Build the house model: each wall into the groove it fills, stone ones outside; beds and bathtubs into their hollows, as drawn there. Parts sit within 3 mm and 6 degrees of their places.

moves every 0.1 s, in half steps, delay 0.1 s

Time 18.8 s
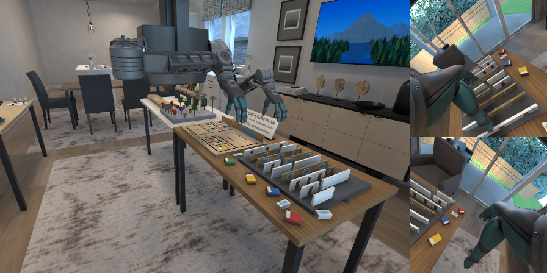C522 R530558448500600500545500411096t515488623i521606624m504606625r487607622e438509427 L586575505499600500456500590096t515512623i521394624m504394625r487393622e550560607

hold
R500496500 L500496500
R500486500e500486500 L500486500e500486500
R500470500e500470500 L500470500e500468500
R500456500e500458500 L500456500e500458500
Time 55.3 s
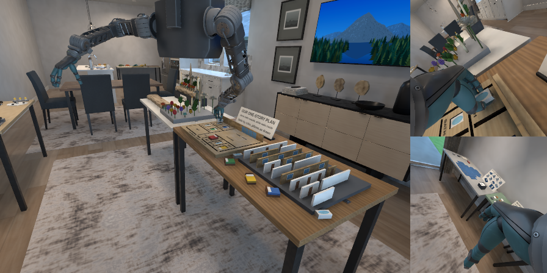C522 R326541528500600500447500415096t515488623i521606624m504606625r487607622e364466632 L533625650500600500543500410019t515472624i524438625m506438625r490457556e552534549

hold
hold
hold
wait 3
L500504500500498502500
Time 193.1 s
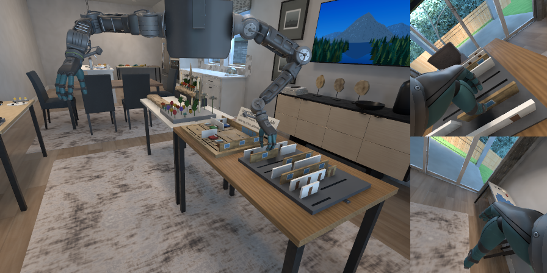C522 R376541458500600500500500400096t515488623i521606624m504606625r487607622e352466566 L582614499503600496456505590034t515478625i524428625m506428626r490460566e628504553

hold
L502520500t500494500i500505500m500506500
L502540500
L500544500502502500500t500494500i500505500m500506500
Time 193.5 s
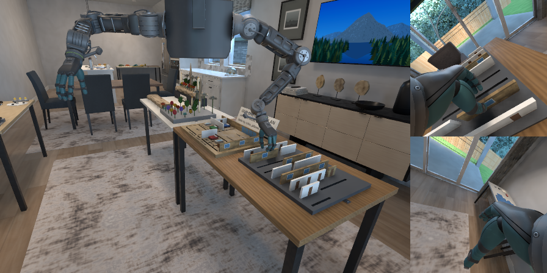C522 R376541458500600500500500400096t515488623i521606624m504606625r487607622e352466566 L582618499503600496456505590026t515474625i524432625m506433626r490460566e627506554

L500534500t500495500i500505500m500506500
L502518500500500500500t500495500i500505500m500506500
Lt500495500i500505500m500506500
L500500500t500495500i500505500m500506500
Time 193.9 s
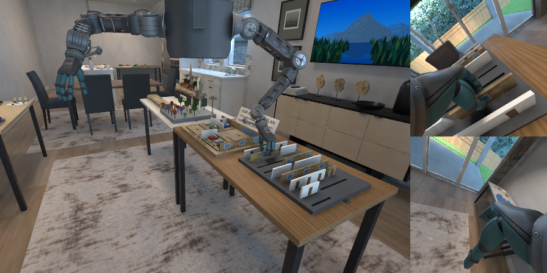C522 R375541458500600500500500400096t515488623i521606624m504606625r487607622e352466566 L582623499503600497457504590014t516468625i524438625m506440626r490460566e625510554

Lt499495500i500505500m500506500
Lt499495500i500506500m500506500
Lt500495500i500506500m500507499
Lt500499500i500506500m500501499
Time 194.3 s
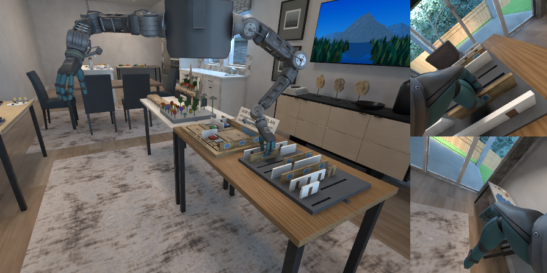C522 R376541458500600500500500400096t515488623i521606624m504606625r487607622e352466566 L582623499503600496457504590005t515464625i524444626m507445627r490460566e625510554

Lt500496498i499502499m500503498
Lt501488496i499503498m499506497r500500499
Lt502481493i498505497m499509496r500500497
Lt502479493i498508497m499510496
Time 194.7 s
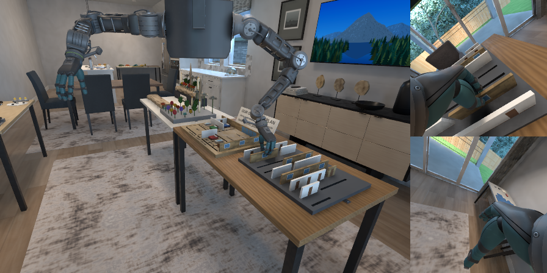C522 R375541458500600500500500400096t515488623i521606624m504606625r487607622e352466566 L582623499503600496457504590004t515464625i524445625m507445626r490460565e625510554

Lm499510495r500500497
Lt502481493r500500497
Li498509497m499511495
L500498500r500500497
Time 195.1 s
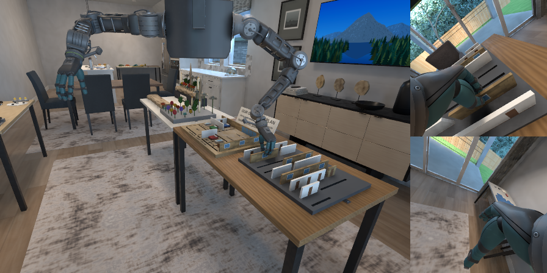C522 R376541458500600500500500400096t515488623i521606624m504606625r487607622e352466566 L582623499503600496457504590003t515463625i523445626m507445626r490460561e625510554

L500482500
L500462500r500499497
L496434500
L486414501
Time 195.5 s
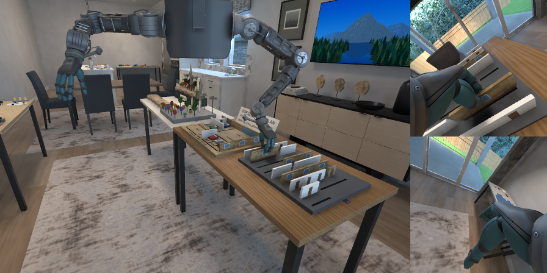C522 R376541458500600500500500400096t515488623i521606624m504606625r487607622e352466566 L582618499503600496457505590003t515463625i523445626m507445626r490459558e627507554

L462412505r500499499
L437424509500502500500e505490492
L411454514500508500500
L399482515500514500500t501481493r500499499
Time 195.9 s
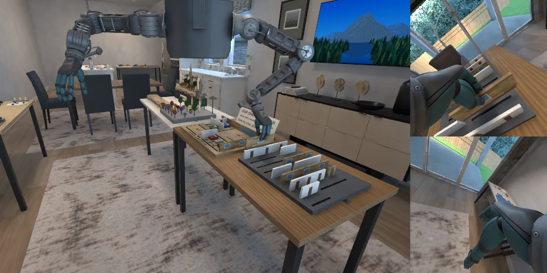C522 R376541458500600500500500400096t515488623i521606624m504606625r487607622e352466566 L570600501503600496459505591003t515463625i523445626m507445626r490458557e629502552

L391498517500522500500
L391500517500528500500
L391500517500532500500
L391500517500534500500e456558504
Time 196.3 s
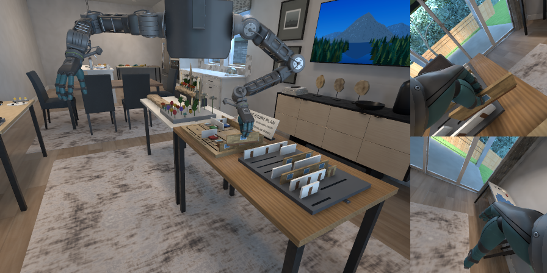C522 R376541458500600500500500400096t515488623i521606624m504606625r487607622e352466566 L546600504503600496477505597003t515463625i523445626m507445626r490457556e620517556

L391500519500536502500e456554498
L393500519500536502500e454552500
L396502529500534502500e452550502
L397500535500534500500e450546502
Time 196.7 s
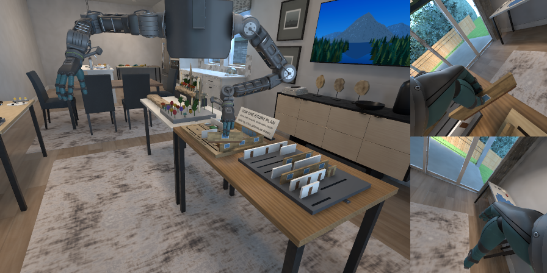C522 R376541458500600500500500400096t515488623i521606624m504606625r487607622e352466566 L523600509501600495503505600003t515463625i523445626m507445626r490457556e610528556

L401500544500534500500e452540502
L404500554500536502500
L411500564500536502500
L418500573500534502500
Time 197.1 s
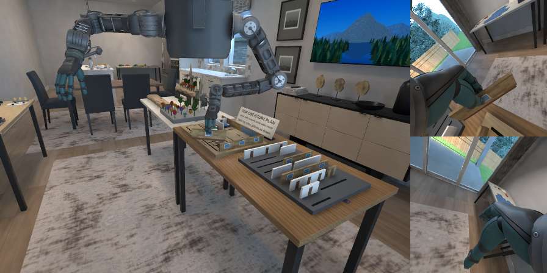C522 R376541458500600500500500400096t515488623i521606624m504606625r487607622e352466566 L503599520500600495529505596003t515463625i523445626m507445626r490457556e600536557

L429500584500534500500
L440500591500536500500e475514512
L452500598500536500500e483508511
L460500602500534502500e489504515
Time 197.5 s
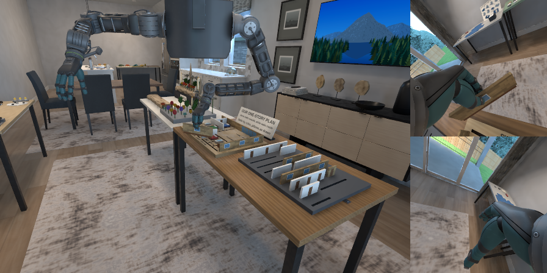C522 R375541458500600500500500400096t515488623i521606624m504606625r487607622e352466566 L490599536499600494550506587003t515463625i523445626m507445626r490457556e595539560

L469500607502534502500e491500517
L477500606502534500500
L483500608500536500500
L485500610500536502500
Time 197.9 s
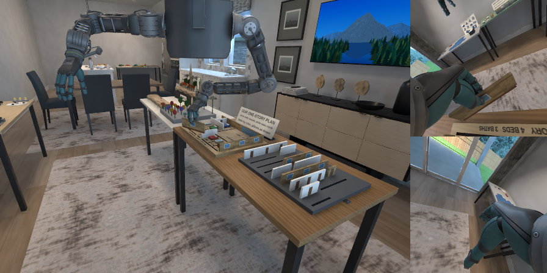C522 R375541458500600500500500400096t515488623i521606624m504606625r487607622e352466566 L484599561497600495572506569003t515463625i523445626m507445626r490457556e593539565

L487500609502534502500e493500515
L489500609502532500500e489502513
L489500609500530500500
L487504611500524500500
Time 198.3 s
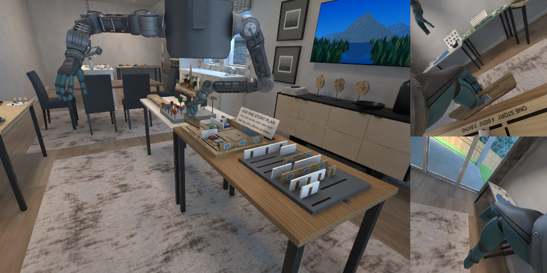C522 R375541458500600500500500400096t515488623i521606624m504606625r487607622e352466566 L481599585495600496587506550003t515463625i523445626m507445626r490457556e591539569

L489518605502516500500
L488536595502508500500e464506531
L494560567e461510517
L495574537
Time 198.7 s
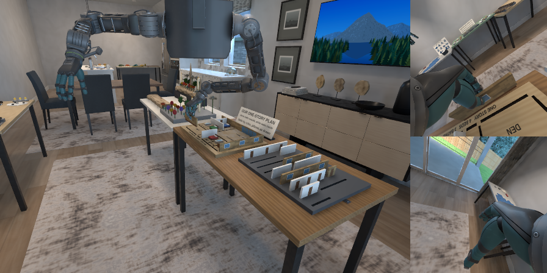C522 R376541458500600500500500400096t515488623i521606624m504606625r487607622e352466566 L479607604495600497590506543003t515463625i523445626m507445626r490457556e583540575

L499560514
L500534504
L500514500
hold
